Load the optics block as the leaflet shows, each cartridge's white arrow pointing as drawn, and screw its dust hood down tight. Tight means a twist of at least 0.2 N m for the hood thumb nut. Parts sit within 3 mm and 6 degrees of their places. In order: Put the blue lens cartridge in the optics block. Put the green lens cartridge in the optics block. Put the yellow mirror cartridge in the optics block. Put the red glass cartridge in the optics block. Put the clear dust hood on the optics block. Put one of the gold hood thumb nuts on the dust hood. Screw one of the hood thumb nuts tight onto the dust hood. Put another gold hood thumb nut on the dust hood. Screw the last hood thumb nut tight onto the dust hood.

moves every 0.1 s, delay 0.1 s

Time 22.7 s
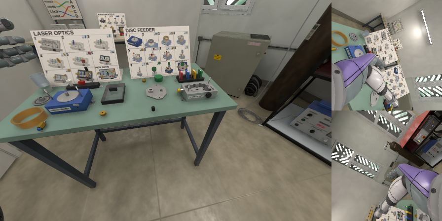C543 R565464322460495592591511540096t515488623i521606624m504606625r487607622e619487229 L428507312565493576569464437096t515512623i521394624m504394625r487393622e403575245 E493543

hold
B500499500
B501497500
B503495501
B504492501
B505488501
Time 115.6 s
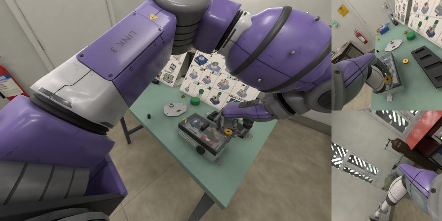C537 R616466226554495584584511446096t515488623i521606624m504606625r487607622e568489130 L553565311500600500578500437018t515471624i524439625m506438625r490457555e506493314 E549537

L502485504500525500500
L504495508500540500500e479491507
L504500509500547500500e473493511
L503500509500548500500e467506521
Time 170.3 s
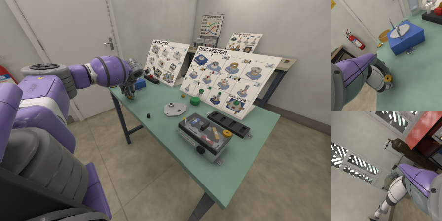C537 R616466226554495584584511446096t515488623i521606624m504606625r487607622e568489130 L446586399500600499578500438019t515470624i524436625m506437625r490458558e422529322 E549537

L500481500r500499499
L500470500
L501460500
L504456498
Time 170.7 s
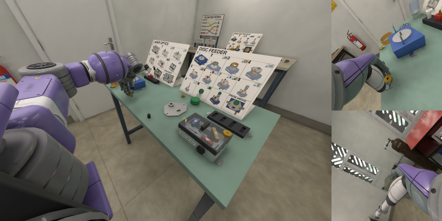C537 R616466226554495584584511446096t515488623i521606624m504606625r487607622e568489130 L446578399500600499578500438019t515470624i524436625m506437625r490457556e421528322 E549537

L509458495t502487497i499507498m499506498
L524467486500498500500t503486496i499508498
L540479477500497500500t503485496
L551489471500497500500
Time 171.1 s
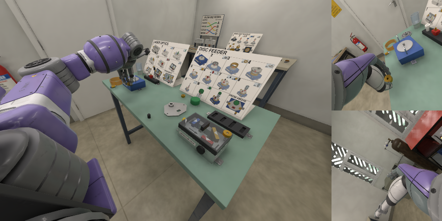C537 R616466226554495584584511446096t515488623i521606624m504606625r487607622e568489130 L451561396500600500579500439019t515470624i524436625m506437625r490457556e424526323 E549537

Re500500500 L551497470499496500500e521493511
Re500500500 L545501471499497500500e519486509
L535501476500498500500e516481505
L530500478499497500500e515480504
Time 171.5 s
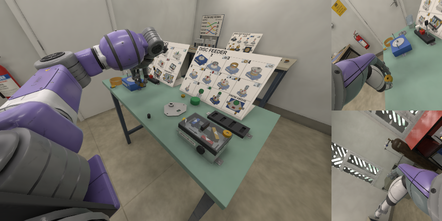C537 R616466226554495584584511446096t515488623i521606624m504606625r487607622e568489130 L472558384500600500582500442018t516470624i524436626m506437625r490457556e431523327 E549537

L535500472499497500500e519475504
L541500463499497500500e525472504
L543499456500497500500t501486496i498510497e528472503
L542500452499497500500e531474502
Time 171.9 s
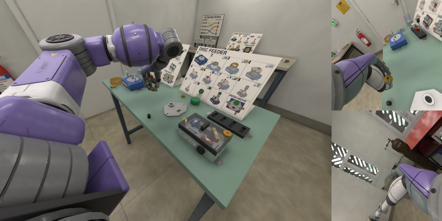C537 R616466226554495584584511446096t515488623i521606624m504606625r487607622e568489130 L485558374500600500584500445018t516469624i524436626m506437625r490457556e440512329 E549537

L541500450499497499500e534476501
L539500449499497499500e536480500
L538500449499497500500e539483499
L538501448499497500500e543486498
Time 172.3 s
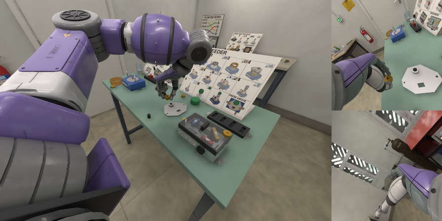C537 R616466226554495584584511446096t515488623i521606624m504606625r487607622e568489130 L503557353500600501586500449018t515470624i524436626m506437625r490457556e454502330 E549537

L534503454499497500500e540489496
L526508465e533492495
L517511478498499499500e522495496
L507512491
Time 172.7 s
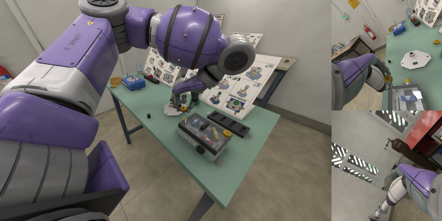C537 R616466226554495584584511446096t515488623i521606624m504606625r487607622e568489130 L520559331499600501588501453018t515470624i524436626m506437625r490457556e471496328 E549537

L502509497
hold
hold
L500500500
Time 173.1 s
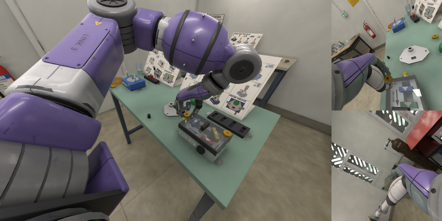C537 R616466226554495584584511446096t515488623i521606624m504606625r487607622e568489130 L522562329500600500588500453018t515470624i524436626m506437625r490457556e474497328 E549537

hold
hold
L499502499
L499503498
L499503499
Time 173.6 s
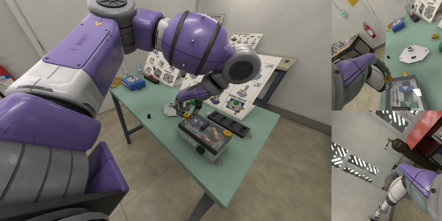C537 R616466226554495584584511446096t515488623i521606624m504606625r487607622e568489130 L521563328500600500588499453018t515470624i524436626m506437625r490457556e474497328 E549537

L500503500
L500503500
L500503500
L500504500
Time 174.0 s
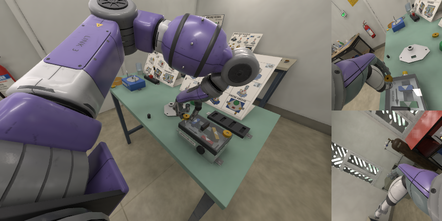C537 R616466226554495584584511446096t515488623i521606624m504606625r487607622e568489130 L521564328500600499588499453018t515470624i524436626m506437625r490457556e474497329 E549537

L500503500
L500502500
hold
hold
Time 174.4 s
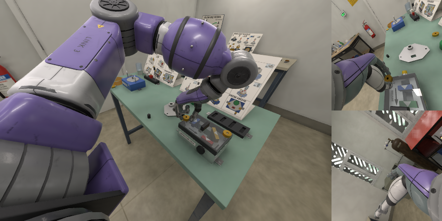C537 R616466226554495584584511446096t515488623i521606624m504606625r487607622e568489130 L521566328500600499588499453018t515470624i524436626m506437625r490457556e474498329 E549537

hold
L500501500
L500503500
L500504500
L500504500
hold
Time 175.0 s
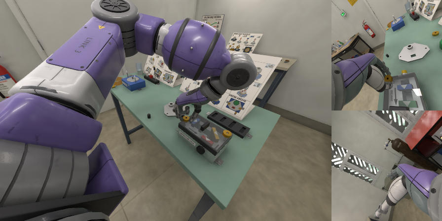C537 R616466226554495584584511446096t515488623i521606624m504606625r487607622e568489130 L521567328501600499588499453018t515470625i524436625m506437625r490457556e475499329 E549537

L500502500
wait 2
L500501500500514501500t502485496i498510497m501505498
L500501500500529501500t502484495i498511497m501506498
L499501500500542500500t502483495e479498501
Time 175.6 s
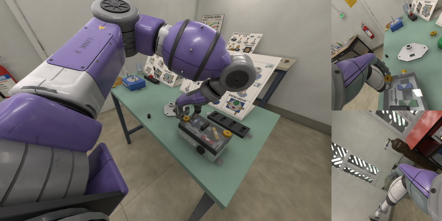C537 R616466226554495584584511446096t515488623i521606624m504606625r487607622e568489130 L521567328500600500584500446018t515470625i524437625m506437625r490457556e474499329 E549537

L499501500500552500500e466509505
L500501499500554500500e456523509
L500501500499555500500e447535508
L499501500499556499500e440539501
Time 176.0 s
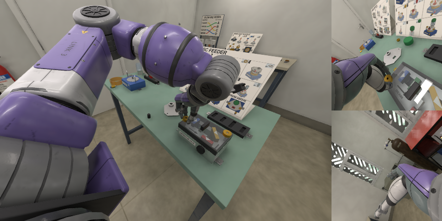C537 R616466226554495584584511446096t515488623i521606624m504606625r487607622e568489130 L521567328499600500528500404018t515470625i523437626m507437625r490457556e461503331 E549537

L499501500500556499500
L499501500500555500500
L499501500500556500500
L499501500500553499500
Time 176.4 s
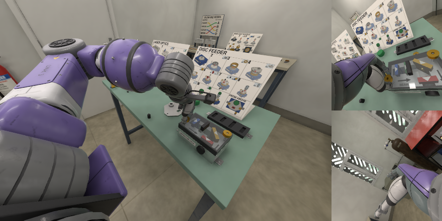C537 R616466226554495584584511446096t515488623i521606624m504606625r487607622e568489130 L521567328499600500448499415018t515470625i523436626m507437625r490457556e435518329 E549537

L499501501499550499500
L499501501499549500500
L499501501499549500500
L500501501499550499500
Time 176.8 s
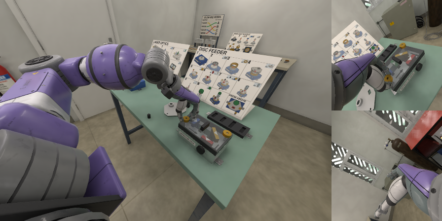C537 R616466226554495584584511446096t515488623i521606624m504606625r487607622e568489130 L521567329499600501403499474018t515469625i524436626m507437625r490457556e423525323 E549537

L500501501499549499500
L500501501499550500500
L500501501499553501500
L500501501500555501500
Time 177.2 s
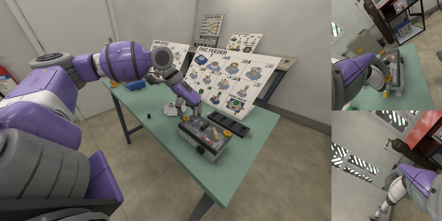C537 R616466226554495584584511446096t515488623i521606624m504606625r487607622e568489130 L521567329500600501408500538018t516469624i524436626m507437626r490457556e430523327 E549537

L500501500500556500500t501485495i498513495e548491515
L500501500499557500500
L501501500499557501500e553492509
L501500500500554501500e547489504
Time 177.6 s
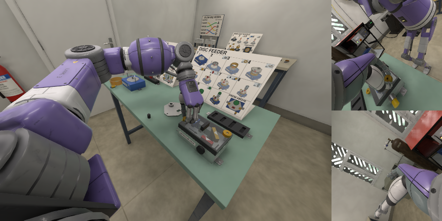C537 R616466226554495584584511446096t515488623i521606624m504606625r487607622e568489130 L521567329501600500477500597018t515469624i524436625m507437626r490457556e449520334 E549537

L501500500501554501500
L501500500501555501500e539493499
L501500500500556500500e533481495
L501500500500553500500e526476493
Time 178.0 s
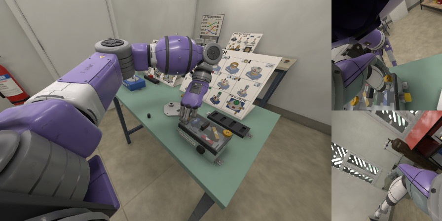C537 R616466226554495584584511446096t515488623i521606624m504606625r487607622e568489130 L522567329500600500556500583018t515470624i523437625m507437625r490457556e468516335 E549537

L500500500501545501500
L500500500501532501500t503484495i499511496m499507497e510489496
L501500500500516500500
hold
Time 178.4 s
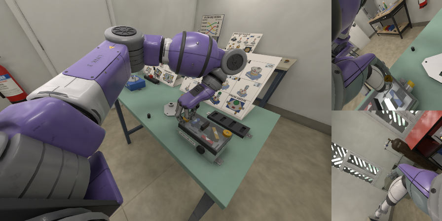C537 R616466226554495584584511446096t515488623i521606624m504606625r487607622e568489130 L521567328499600500595501530018t515470624i524437625m506437625r490457556e476509332 E549537

hold
L499500501t503485496i498510497m500506498
L499500501500499500500t501493499i499505499m500503499
L499499501500497500500t500501500i500499500m500499500
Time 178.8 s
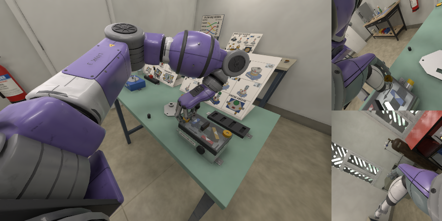C537 R616466226554495584584511446096t515488623i521606624m504606625r487607622e568489130 L521567328500600500596500526018t515470624i524437625m506437625r490457556e476509332 E549537

L499500501500494500500i500499500
L500500501500484500500t501501500i500498500m500498500
L500500500500471500500t501501500i500497500m500498500e493501501
L500500500500459500500t501503500i500496500m500496500
